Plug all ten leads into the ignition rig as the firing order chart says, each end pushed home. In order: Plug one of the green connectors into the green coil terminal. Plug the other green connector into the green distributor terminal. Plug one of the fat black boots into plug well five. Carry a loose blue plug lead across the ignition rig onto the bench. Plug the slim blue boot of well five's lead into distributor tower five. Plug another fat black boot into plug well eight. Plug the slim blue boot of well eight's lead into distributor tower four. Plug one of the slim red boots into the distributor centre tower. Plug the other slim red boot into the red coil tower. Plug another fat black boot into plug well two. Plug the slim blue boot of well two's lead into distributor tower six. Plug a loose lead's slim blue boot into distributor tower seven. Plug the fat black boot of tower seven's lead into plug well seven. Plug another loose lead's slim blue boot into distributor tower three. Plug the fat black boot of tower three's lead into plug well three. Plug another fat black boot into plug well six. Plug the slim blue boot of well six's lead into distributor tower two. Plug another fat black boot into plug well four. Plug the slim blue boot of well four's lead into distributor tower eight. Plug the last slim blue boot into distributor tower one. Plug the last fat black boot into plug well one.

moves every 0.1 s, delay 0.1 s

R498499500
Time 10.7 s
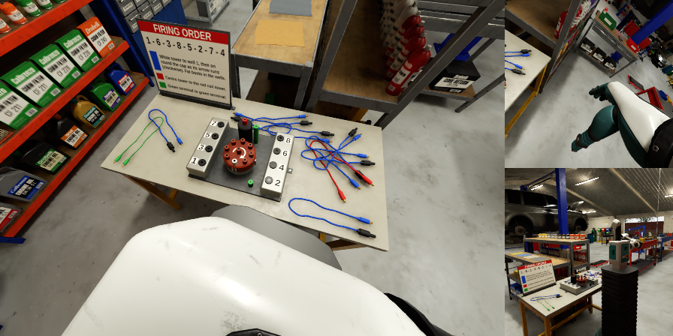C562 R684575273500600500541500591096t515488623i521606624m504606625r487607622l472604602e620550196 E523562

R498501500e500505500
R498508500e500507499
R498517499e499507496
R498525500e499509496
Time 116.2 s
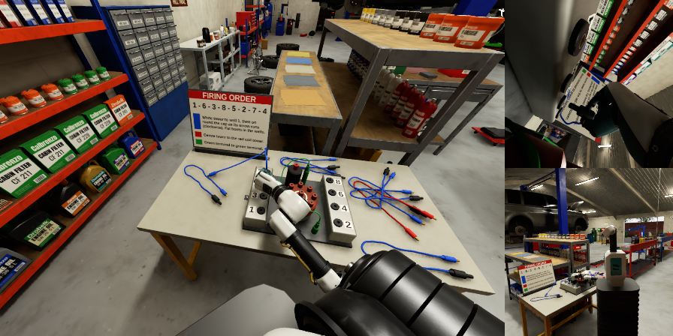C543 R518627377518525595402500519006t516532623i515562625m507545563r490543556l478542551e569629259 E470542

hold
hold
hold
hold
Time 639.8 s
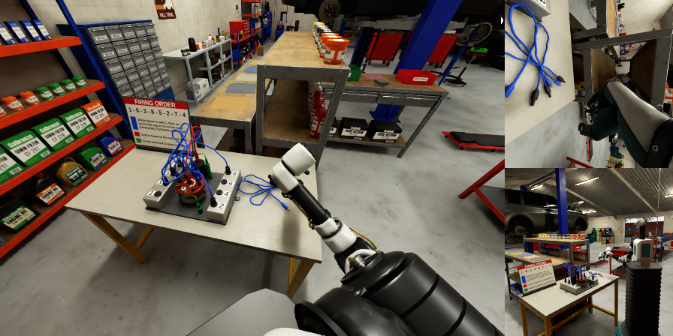C542 R552619382561577521469499595023t514520625i515573625m506544574r490540566l478539559e567621293 E470542

R496540528499507502500
R496541529500507502500
R496541529500507502500
R496541528500507502500
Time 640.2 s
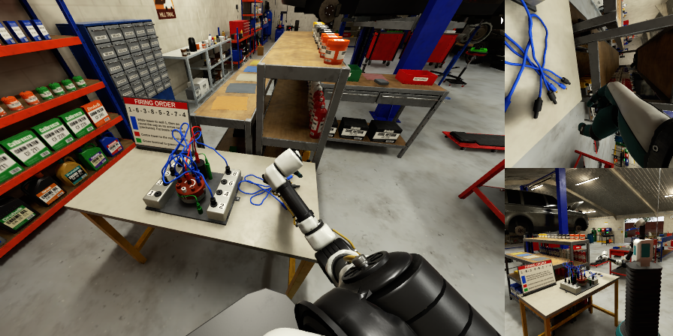C542 R551636394560579513479500598023t514520625i515573625m506544574r490540566l478539559e555624295 E470542

R496540528500507503500
R496541527500507503500
R497542525501507502500
R498542521501506502500
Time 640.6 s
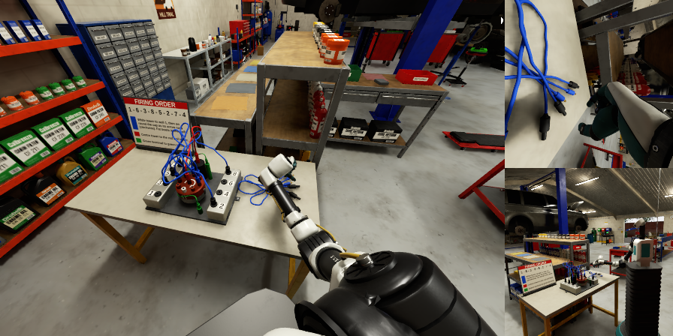C542 R550653405558581506489500599023t514520625i515573625m506544574r490540566l478539559e544623301 E470542

R501535513
R502525505500501501500
R502512500
hold
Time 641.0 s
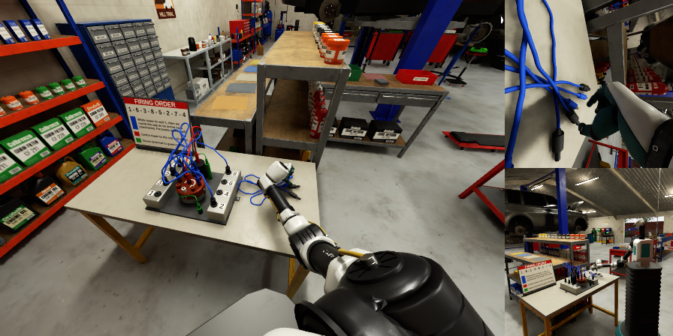C542 R551665408557582504492501600023t514520625i515573625m506544574r490540566l478539559e540621304 E470542

hold
hold
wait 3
R501497499
hold
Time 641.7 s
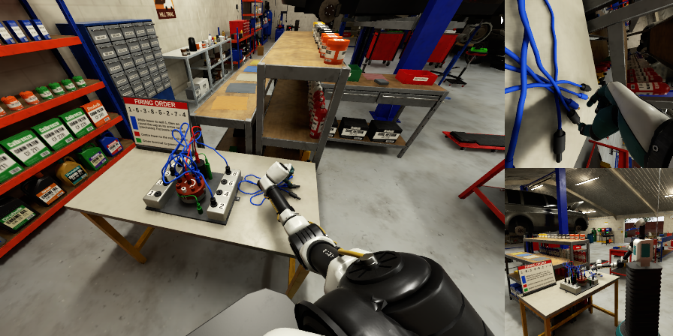C542 R551665408557582504492500600023t514520625i515573625m506544574r490540566l478539559e541621304 E470542

hold
hold
R505504495501503500500t501504500i500498500
R510511492501506500500t501510499i501492499m500500498r500500498l501500499
R512519492500506500500t501504499i500496499m500500499r499500500l501500500
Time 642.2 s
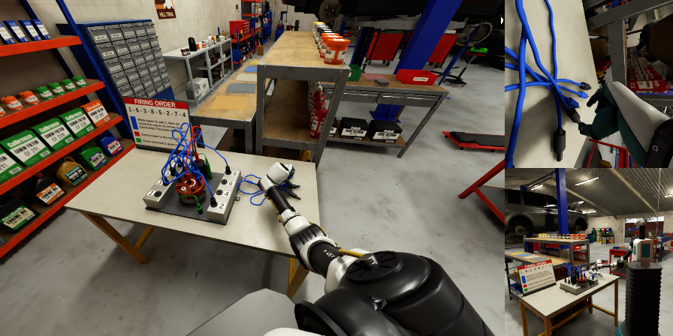C542 R553667407557582503496500600018t515523624i516571625m506544574r490540566l478539559e541621303 E470542

R511520496t500498500i499501500m500500501
R507518497i499504501m500500501r500500501l500500501
R502514497
R499507497
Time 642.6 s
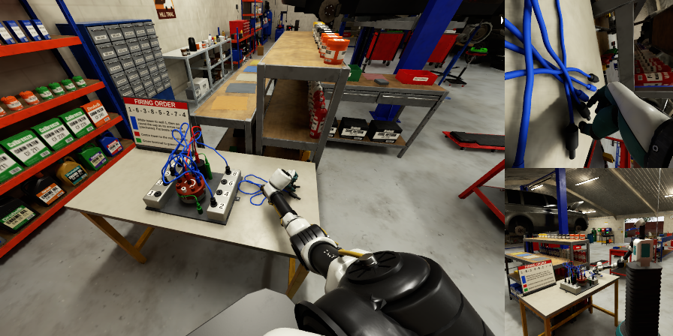C542 R556675406557582501498500600020t515522624i515572626m506543574r490540566l479539560e541621303 E470542

R499501498
hold
Rt500506500i500494500
hold
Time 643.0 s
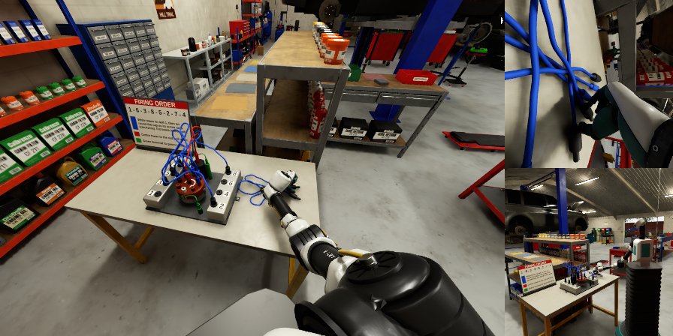C542 R556676406557582501498500600020t515523624i515571626m506543574r490540566l479539560e541621303 E470542

Ri500494500
Rt500505500i500493500
Rt500504500i500494500
Rt500504500i501493500
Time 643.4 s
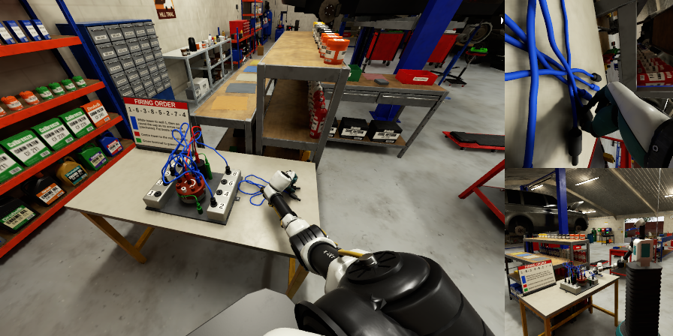C542 R556676406557582501498500600010t515529625i515564626m506543574r490540566l479539560e541621303 E470542

Rt501507498i502490497
Rt503524491i505475489m500500498r500500498l500500498
Rt505539481i508462479m500500497r500500497
Rt506543477i507459475m500500497l501500497
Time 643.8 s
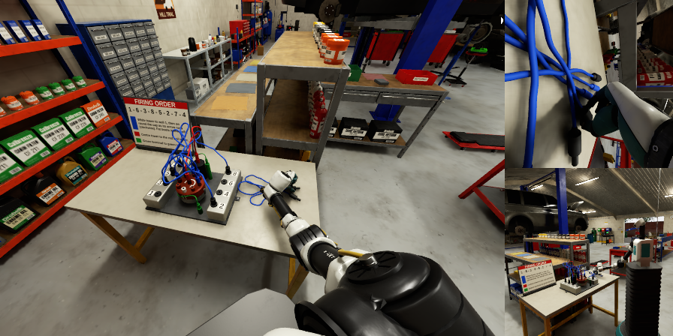C542 R556676406557582501498500600006t514531624i520561625m506543572r490540564l479539558e541621303 E470542

Rt507543477m500500497r500500497l501501497
Rt509542477m500500497r500500497
Rm500500497l500500498
R500498499t510541478i509458475m500500497r500500497l500500498
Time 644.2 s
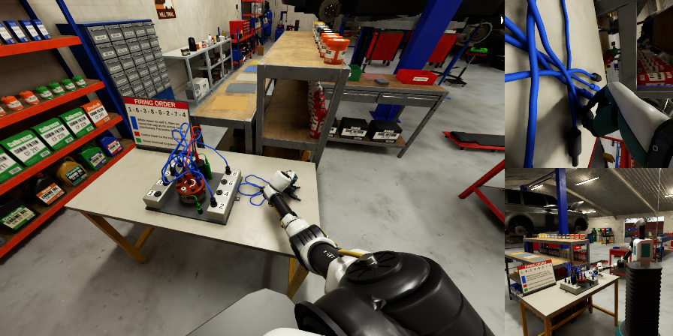C542 R556676406557582501498500600005t513533623i516563625m506544569r490540561l479540555e541621303 E470542

hold
Rt509540478m500500497r500501497l500501498
hold
Rm500500497r500501498l500501498
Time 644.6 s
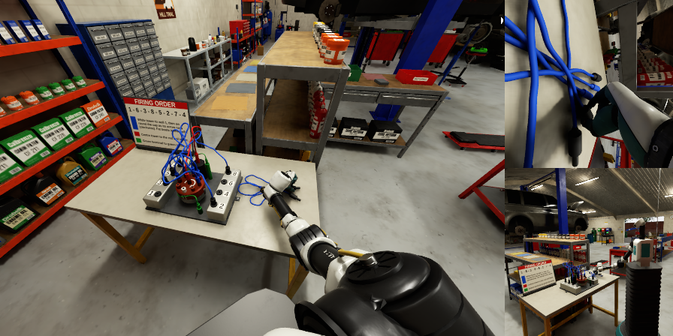C542 R556676406557582501498500600006t515532624i515563625m506544565r490541558l479541553e541621303 E470542

hold
Rm500501498r499501498
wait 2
R498486499
R495472500
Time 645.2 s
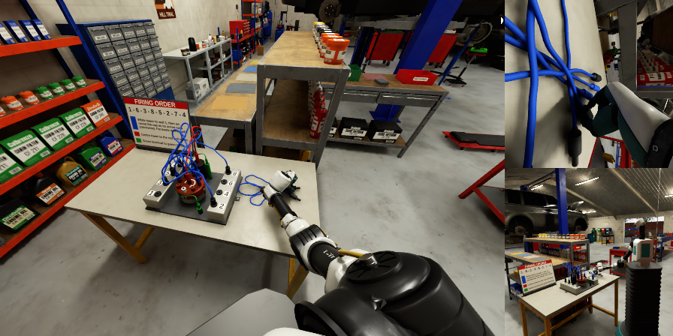C542 R556675406557582501498500600006t515532624i515563625m506545563r490542556l478541551e541621303 E470542

R491456500
R486448500500500499500
R480445500500497498500
R475446501500494497500
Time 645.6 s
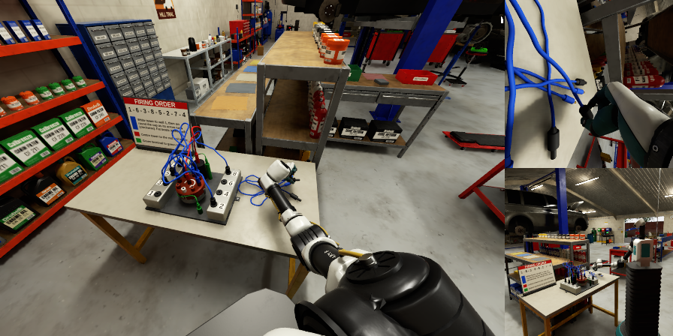C542 R551656407558581502497500600006t515532624i515563625m506545563r490542556l478541551e541621304 E470542

R473446501500492496500
R472447501501491495500
R472448500501491495500
R473448500500492496500
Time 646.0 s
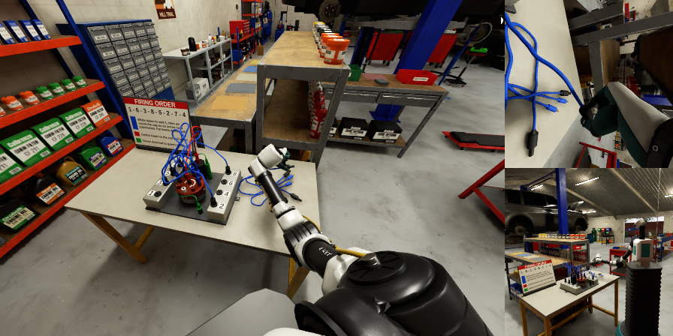C542 R540635408562578510484499599006t515532624i515563625m506545563r490542556l478541551e535619306 E470542

R475446500500493496500
R476445500501493496500
R478445499501492496500
R479444498501492496500
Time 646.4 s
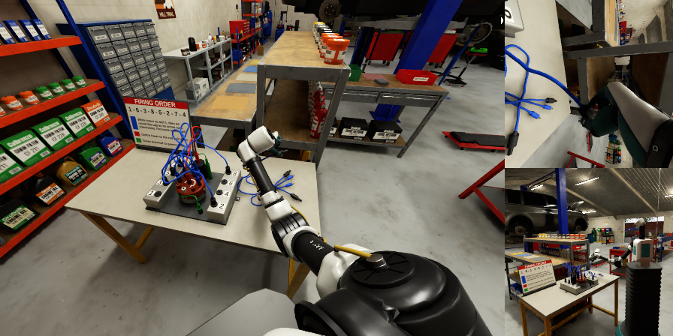C542 R531614409565574518474500597006t515532624i515563625m506545563r490542556l478541551e526614311 E470542

R481444497502492495500
R483444497502492495500
R484443497502492496500
R485442497502492496500
